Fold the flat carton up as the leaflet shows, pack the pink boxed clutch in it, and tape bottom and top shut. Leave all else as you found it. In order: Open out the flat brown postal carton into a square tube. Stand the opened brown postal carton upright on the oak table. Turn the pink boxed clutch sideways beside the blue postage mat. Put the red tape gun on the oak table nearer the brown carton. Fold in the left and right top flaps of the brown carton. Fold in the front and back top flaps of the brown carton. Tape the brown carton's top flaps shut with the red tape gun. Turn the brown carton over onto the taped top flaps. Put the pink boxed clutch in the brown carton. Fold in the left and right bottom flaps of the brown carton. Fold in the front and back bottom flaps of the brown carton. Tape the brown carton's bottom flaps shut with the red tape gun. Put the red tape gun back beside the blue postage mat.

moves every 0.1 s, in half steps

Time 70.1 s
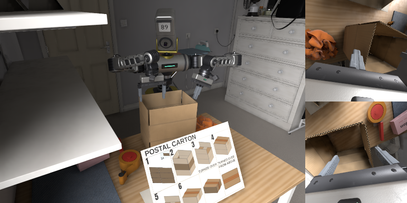C526 R494610480500600500403500475110e442576526 L552620499464589473412458478000e626583561

R498530499500498500500e492506501 L492500501500498500500
R498552496500496500500 L486500501500496500500
R504540498500496500500 L480500499
R516516503 L477500496
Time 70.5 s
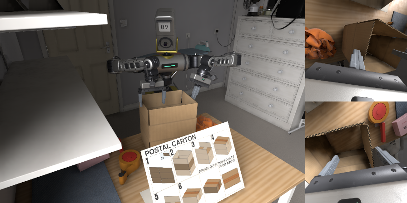C526 R494618479500600500404500473110e441579526 L549620499464589472413458476000e624582560

R528502508 L470502493498500509500
R534502510 L462506489495500519500e497512495
R536506510 L455514488493500523500
R538508508 L452522489494500526500
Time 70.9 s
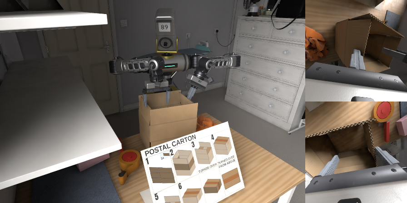C526 R500619481500600500404500473110e445579524 L542621497455584469418448477000e623584558

R538512508 L452532489492500528500
R535516508 L457536490492500528500
R532520509 L467538493492500528500
R530524507 L477538496494500526500
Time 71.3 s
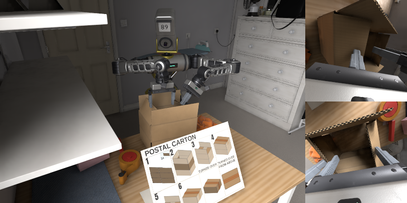C526 R507622483499600500404499473110e449580523 L533627494439571464431431481000e624594558

R526526506 L484536497497500516500
R525528505 L490536499
R522532505e508508496 L494530500
R520536504
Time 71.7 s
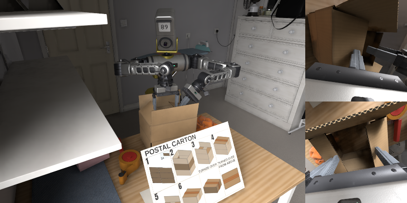C526 R512627484499600500404499473110e451582522 L531631494433564462437425483000e625599558

R516540503 L507512504
R513542503 L516500509
R509542502 L523478516
R504542501e500512497 L522452524e520470520
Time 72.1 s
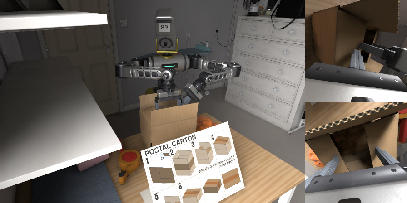C526 R515634485500600500404500473110e452585521 L534630496434566463436425482000e627599560

R500530500e500512497 L516458519
R497520500e500510497 L509478511
L502492504
R498510499
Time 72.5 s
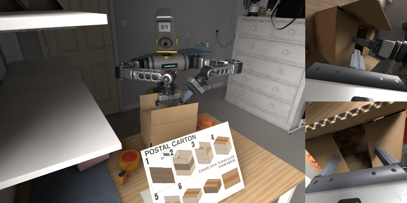C526 R515637485500600500404500473109e452586521 L536624499434566463436426482000e629595563

L500500500
hold
L500496503
L502466525498496496500
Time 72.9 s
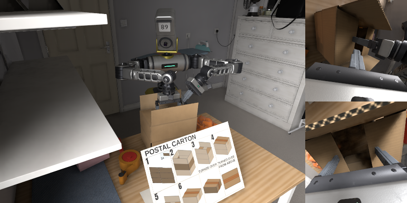C526 R515637485500600500404500473109e452586521 L536623499434566463436426482000e629595563

L503434549495490493500
L484432565495490493500
L462452570500494494500
L436480567e469456481
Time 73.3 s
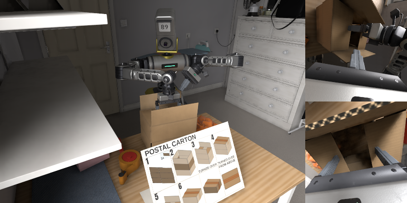C526 R515638485500600500404500473110e452586521 L532611512440568458434428480000e630585565

L420506555504502498500
L417540527
L429560498
L460544485
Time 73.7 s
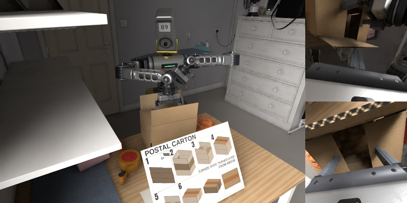C526 R515638485500600500404500473110e452586521 L516617518440569459433429479000e619582556

L490516481500500500500
L507502477
L509502474
L510506469
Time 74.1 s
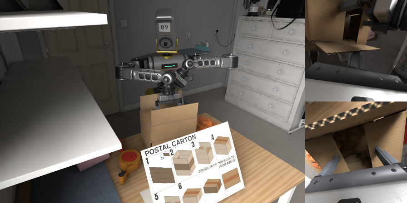C526 R515638485500600500404500473110e452586521 L515619514440569460433429479000e618584555

L513510466
L513514466
R497506503 L512520463e501510498
L511528465e501510498
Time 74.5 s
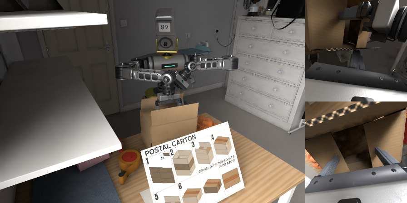C526 R515637485500600499404500473110e452586521 L517621508439569460433429479000e618586555

R497502497501500498480 L511532468
R497474479501496493500 L509536474
R498442459497494485468 L507540480
R493418452497496476500 L506544484
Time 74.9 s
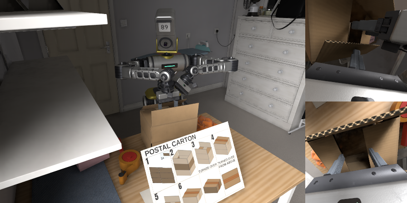C526 R515631481506600499405506471061e452585521 L519626502440568459433428480000e618589554

R489408457495500472460 L503544490
R490406455492504469500 L502540494
R497416448490504468470e492480506 L503536497
R510450432493504468500e515490497 L501528498
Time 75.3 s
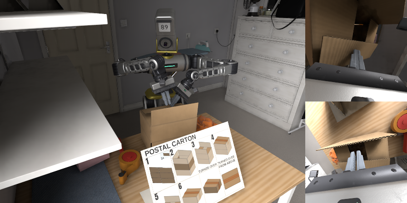C526 R513612471528596494408525471000e449581523 L519632500440568459433429480000e618593554

R521488426496504471500 L500520503501500496500
R518532447497502482500 L500516503493496486500
R507558477 L499512504485490477500
R498544499 L499508504482488472500
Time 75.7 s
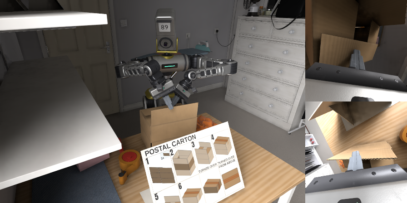C526 R517616460541591491412538472000e453585521 L519633500447570452428433482000e616591552

R495518512 L499508504480488470500e460468482
R494504526 L500508503480486470500e457466482
R489504535 L499508502480486470500
R488508539 L499508502480486470500
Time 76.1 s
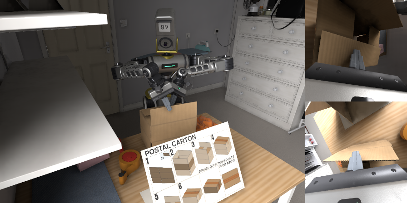C526 R515618465541591491412537472000e446586522 L519633501467571437417447483000e607584549

R488514539 L499508502479488472500
R488522539 L500508500479488472500
R489530541 L501506498479486472500
R489540538 L500506497479486472500
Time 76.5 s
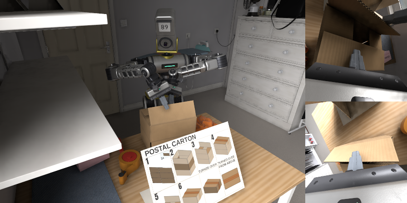C526 R512621473542590490412538472000e438589525 L519633502488564424409462482000e595580545

R491546532e471510512 L500506497479486472500
R492550525e474514512 L498508499479488472500
R495552519 L499508502479488472500
R497550510 L499508502480488470500e428492499
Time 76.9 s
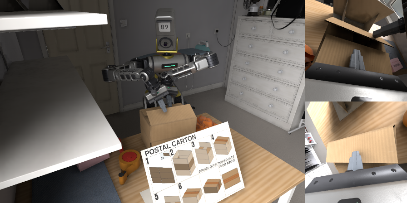C526 R511629479542590491412538472000e432592528 L519633501508551414405479478000e581578543

R499542504 L497508503482488472500
R500532500 L497508503482488475500
R501522498 L497508503484490479500
R501516496 L497508503492494485500
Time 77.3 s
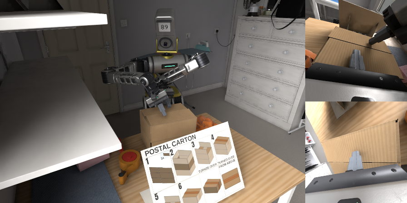C526 R510634480542591491412538472000e431594528 L518633502524535410404493472000e567578544

L499506502496496492500
hold
hold
hold
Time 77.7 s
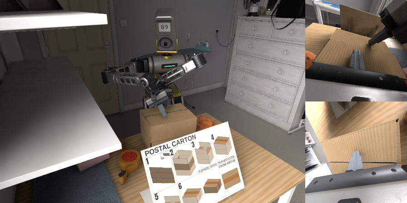C526 R510635480542590491412538472000e431594528 L518633502527532409405496470000e564579544

L507500495
L516494487
L533496473
L548502462e543488499
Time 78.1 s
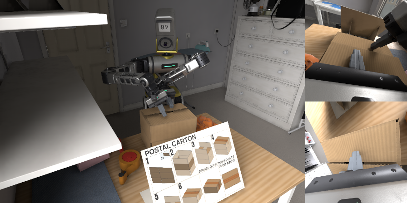C526 R510635480542590491412538472000e431594528 L523632498527532409405496470000e568577544

L556504455e544488500
L552506457501498498500
L533510473
R497502497502500501514 L513514490
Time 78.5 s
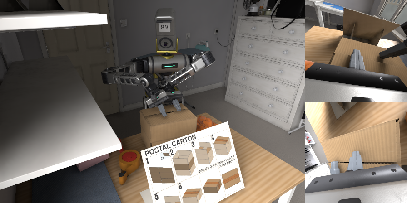C526 R510635480542590491412538472000e431594528 L531633491528532409405497469000e576576544

R474482491502500507508 L504512498502500501500
R443462481503500513517
R419468471503500518500
R409488468505498519511e491482508
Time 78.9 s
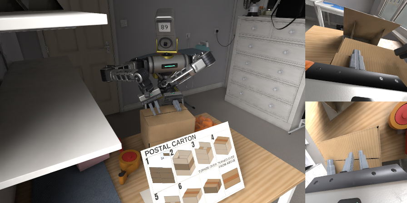C526 R497629475532594493408529472028e430591529 L531634491528532409405496469000e576576544

R405508467505498519500e493486505
R405520467503498521508
R411534469503498521500
R415546470503498518507
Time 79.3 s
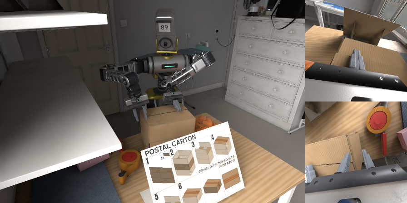C526 R478634468518598496406517471043e428590530 L531634491528532409405496469000e576577544

R421560473504498517500
R427566475503500515507
R431570476501500514500
R433570477501500514505
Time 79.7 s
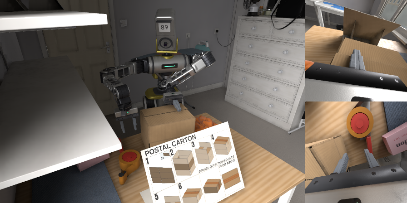C526 R462649463508600498405507471055e428595530 L531634491528532409405496469000e576576544

R439566480503498513500e509516495
R447556482503498513500
R462538486
R478522492499500504500
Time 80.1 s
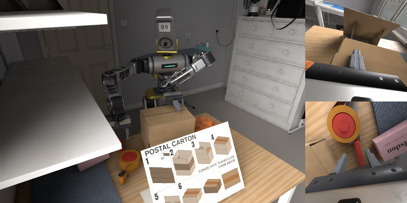C526 R452659460501600500405501470055e430599528 L531634491528532409405496469000e576576544

hold
R498502499502500501504
hold
R501500498500500500497
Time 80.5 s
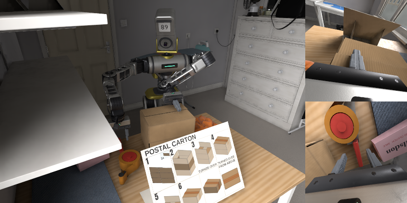C526 R451660459500600500405500470059e431599528 L531634491528532409405496469000e576576544

R500500500
hold
hold
hold
Le509518495
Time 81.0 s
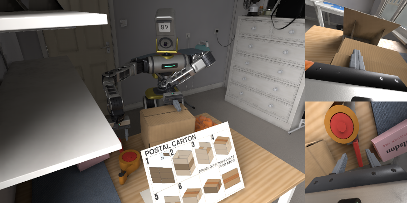C526 R451660459500600500405500470056e430599528 L531634491528532409405496469000e576576544

Le529552488
Le538576485
Le539590488
Le536590494
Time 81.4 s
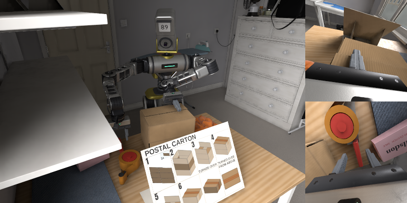C526 R451660459500600500405500470056e430599528 L531633491528532409405496469000e583590541

Re500502500 Le526590501
R500502500 Le519592505
L499506502e512590510
Le506590515
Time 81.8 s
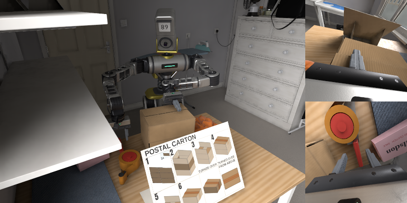C526 R451660459500600500405500470056e430599528 L532634491528532410405496469000e588608542

Le502588520
Le497590526
Le491586529
Le484582534
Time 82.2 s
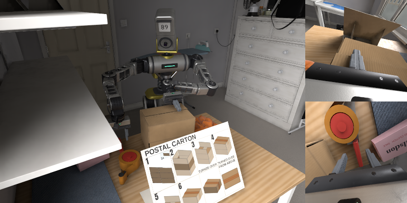C526 R451660460500600500405500470056e430599528 L532634491528532410405496469000e587626547

Le479580537
Le472576542
L498506499e467574545
Le460570550
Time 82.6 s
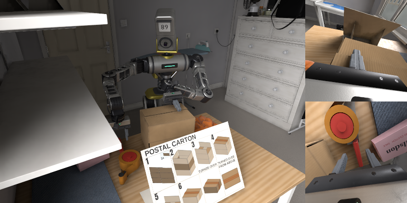C526 R451660459500600500405500470056e430599528 L532634491528532409405496469000e582642555

Le459562552
hold
Le490514515
L500506500
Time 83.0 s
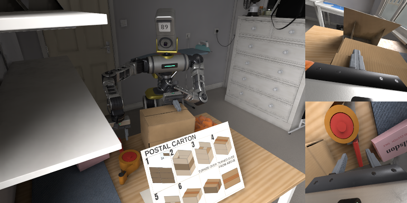C526 R451660459500600500405500470056e430599528 L531634491528532409405496469000e576650562

hold
hold
R501542498
R501582498500498500500
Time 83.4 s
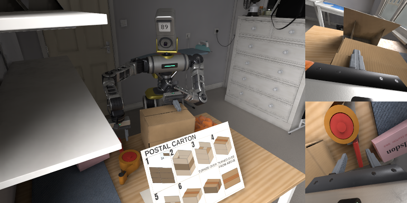C526 R451663459500600500405500470056e431600528 L531633491528532409405496469000e576650562

R498596499
R498582499
R500562500
R500542500
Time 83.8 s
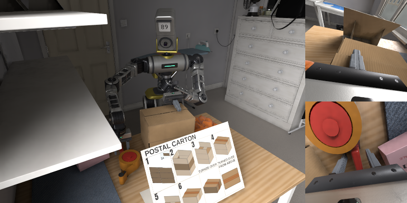C526 R451680459500600500405500469056e434609527 L531634491528532409405496469000e576650562

R500522500
R500510500
hold
hold
